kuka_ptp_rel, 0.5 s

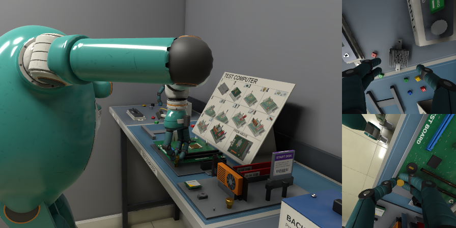R joints 84 68 -80 127 -95 78 -132, 358 -189 894, 0 -1 -100, 87 49 -1, 6, tips 0 -12 145, 12 8 146, -12 13 147. L joints 83 68 -72 69 -86 86 0, 555 397 939, -1 1 -100, 94 -33 -1, 75, tips 0 47 145, 12 -46 146, -12 -46 147. Torso joints 475. Base. Camera 45 -966 1223, 35 91 -23, 94 -35 2

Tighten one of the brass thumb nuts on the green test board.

R: PTP_REL {A1 -2.18, A2 -0.75, A3 2.17, A4 -0.23, A5 -0.84, A6 1.34, A7 59.39}
R: GRIP(0.0)
R: SET_thumb({thumb_x 0.0, thumb_y 5.3, thumb_z -4.0})
R: SET_index({index_x 0.0, index_y -4.3, index_z -2.5})
R: SET_middle({middle_x 0.0, middle_y -4.9, middle_z -3.5})
L: PTP_REL {A1 -0.23, A2 -0.27, A3 -0.12, A4 -0.27, A5 -0.02, A6 -0.09, A7 -0.09}
L: GRIP(75.8)
SET_torso({t1 1.0})
